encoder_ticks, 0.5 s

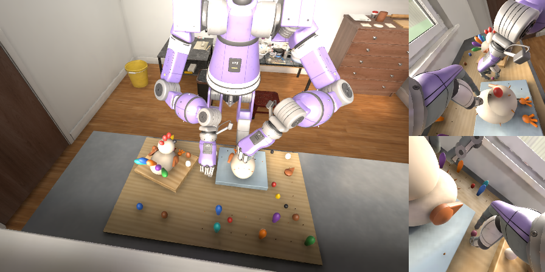R joints 31 22 -47 108 -1 -76 50, 426 -55 24, 0 0 -100, 100 4 0, 11, tips 15 28 124, 15 66 125, 6 44 73, -10 40 65. L joints 55 39 -47 109 65 -72 -8, 427 71 140, -11 0 -99, -50 86 6, 0, tips 15 -36 125, 16 -58 126, 6 -44 75, -10 -40 66. Torso joints 499. Base. Camera 911 -11 728, -69 -10 -72, -14 99 0
2406,2301,1508,3280,2035,1179,2614,11,15,28,124,15,66,125,6,44,73,-10,40,65,2670,2489,1509,3285,2788,1228,1957,0,15,-36,125,16,-58,126,6,-44,75,-10,-40,66,499,0,0,2048

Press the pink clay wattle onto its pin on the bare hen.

2405,2301,1508,3279,2033,1181,2615,7,15,32,124,16,63,125,6,44,74,-10,40,66,2670,2489,1509,3285,2788,1228,1957,0,15,-36,125,16,-58,126,6,-43,74,-10,-40,66,499,0,0,2048
